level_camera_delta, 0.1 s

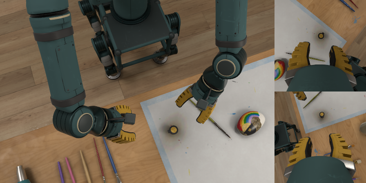R -24 760 148, 57 82 10, 17 0 -99, 47. L 162 793 199, -34 85 -40, -76 0 65, 52. Camera 911, 0 95 31, 100 0 0

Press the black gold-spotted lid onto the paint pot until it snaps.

done
